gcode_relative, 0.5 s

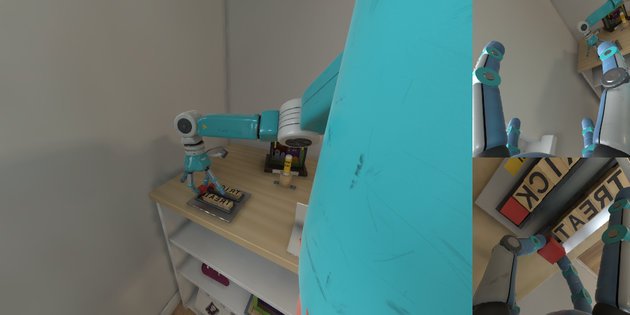R 455 -407 54, -8 0 -100, -3 100 0, 22, tips 0 -18 123, 88 0 116, 0 18 123, -88 0 115. L 410 291 410, 36 -93 -7, -92 -37 11, 126, tips 0 73 123, 73 0 123, 0 -73 123, -73 0 123. Base. Head -59 25. Camera 123 -79 374, 47 -78 -42, -86 -51 0

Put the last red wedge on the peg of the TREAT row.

T1 G91 G1 X0.1 Y0.7 Z-19.1 A0.0 B0.0 C0.0 S7.4
